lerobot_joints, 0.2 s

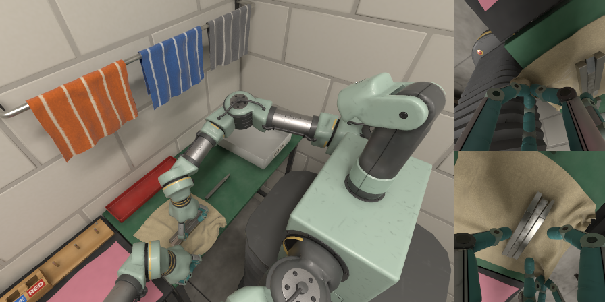R joints 94 -11 -108 84 -109 86 67, 415 146 866, 0 -1 -100, -100 -2 0, 62, tips 0 -39 141, 34 20 141, -34 20 141. L joints 98 69 -124 133 -108 59 43, 317 237 849, -5 -37 -93, 100 -2 -4, 0, tips 0 9 144, 5 -3 142, -5 -3 141. Torso joints 347. Base. Camera 49 362 1625, 45 -53 -72, -78 -62 -3
{"right_j1.pos": 94.3, "right_j2.pos": -10.6, "right_j3.pos": -107.9, "right_j4.pos": 83.9, "right_j5.pos": -108.7, "right_j6.pos": 85.7, "right_j7.pos": 67.1, "right_grip.pos": 44, "right_thumb_x.pos": 0.0, "right_thumb_y.pos": -39.2, "right_thumb_z.pos": 141.1, "right_index_x.pos": 33.5, "right_index_y.pos": 19.9, "right_index_z.pos": 140.6, "right_middle_x.pos": -34.3, "right_middle_y.pos": 19.8, "right_middle_z.pos": 140.8, "left_j1.pos": 98.2, "left_j2.pos": 68.6, "left_j3.pos": -123.7, "left_j4.pos": 133.4, "left_j5.pos": -108.5, "left_j6.pos": 59.3, "left_j7.pos": 43.3, "left_grip.pos": 0, "left_thumb_x.pos": 0.0, "left_thumb_y.pos": 9.0, "left_thumb_z.pos": 143.5, "left_index_x.pos": 5.4, "left_index_y.pos": -3.1, "left_index_z.pos": 142.0, "left_middle_x.pos": -4.9, "left_middle_y.pos": -2.8, "left_middle_z.pos": 141.2, "t1.pos": 346.9, "forward.pos": 0.0, "left.pos": 0.0, "turn_left.pos": 0.0}

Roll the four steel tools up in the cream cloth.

{"right_j1.pos": 94.4, "right_j2.pos": -10.1, "right_j3.pos": -108.0, "right_j4.pos": 84.5, "right_j5.pos": -108.7, "right_j6.pos": 85.6, "right_j7.pos": 67.1, "right_grip.pos": 33, "right_thumb_x.pos": 0.0, "right_thumb_y.pos": -30.2, "right_thumb_z.pos": 134.1, "right_index_x.pos": 23.5, "right_index_y.pos": 13.9, "right_index_z.pos": 132.6, "right_middle_x.pos": -23.3, "right_middle_y.pos": 13.8, "right_middle_z.pos": 132.8, "left_j1.pos": 98.2, "left_j2.pos": 68.6, "left_j3.pos": -123.7, "left_j4.pos": 133.5, "left_j5.pos": -108.5, "left_j6.pos": 59.3, "left_j7.pos": 43.3, "left_grip.pos": 19, "left_thumb_x.pos": 0.0, "left_thumb_y.pos": -14.4, "left_thumb_z.pos": 127.0, "left_index_x.pos": -21.8, "left_index_y.pos": 12.3, "left_index_z.pos": 116.8, "left_middle_x.pos": 21.2, "left_middle_y.pos": 12.3, "left_middle_z.pos": 116.7, "t1.pos": 346.9, "forward.pos": 0.0, "left.pos": 0.0, "turn_left.pos": 0.0}
